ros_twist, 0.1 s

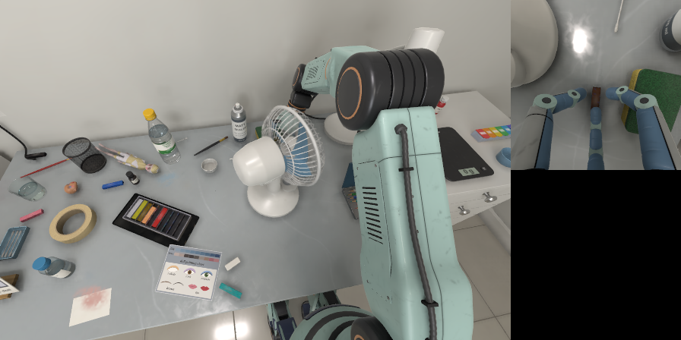R 544 21 27, -13 27 -96, 96 -22 -19, 31, tips 0 -25 147, 22 13 146, -17 10 144. Base. Head -10 56. Camera 53 198 635, 55 -10 -83, -17 -98 0

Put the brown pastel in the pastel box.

twist: {linear: {x: -0.001, y: -0.064, z: -0.002}, angular: {x: -0.23, y: -0.01, z: 0.01}}
gripper: {position: 0.038}
thumb: {thumb_x: 0.000, thumb_y: 0.000, thumb_z: 0.000}
index: {index_x: 0.000, index_y: 0.000, index_z: 0.000}
middle: {middle_x: -0.009, middle_y: 0.007, middle_z: 0.003}
cmd_vel: {linear: {x: 0.000, y: 0.000}, angular: {z: 0.00}}
head: {pan: 0.00, tilt: 0.00}
